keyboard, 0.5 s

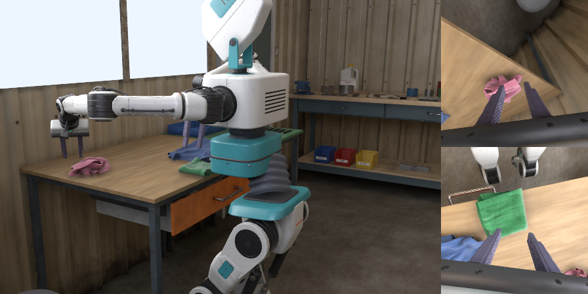R -118 386 1783, -16 98 -9, -78 -18 -61, 61. L -569 389 1627, -18 81 56, -96 -2 -28, 44. Base. Camera 1303, 0 22 98, 100 0 0

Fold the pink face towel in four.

R> a9 r5 s1 k1 e5 j2 L> a4 f13 w2 i8 q10 l14
